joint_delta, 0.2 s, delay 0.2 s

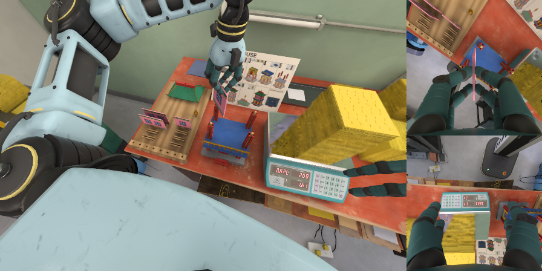R joints 153 82 -122 135 -62 105 133, 302 -282 1196, 0 0 -100, -21 98 0, 112, tips 19 -66 131, 19 66 131, -19 66 131, -19 -66 131. L joints 104 37 -82 102 -75 105 23, 437 121 1191, -1 3 -100, 71 -70 -2, 0, tips 19 6 130, 19 -8 131, -19 -7 130, -19 6 130. Torso joints 786. Base. Head 25 60. Camera 114 27 1469, 45 21 -87, 43 -91 0

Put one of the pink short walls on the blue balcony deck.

R500501500500501500499500t500500500i500500500m500500500r500500500 L537349469384519479321500t500480489i500530481m500529482r500472482 B500500500
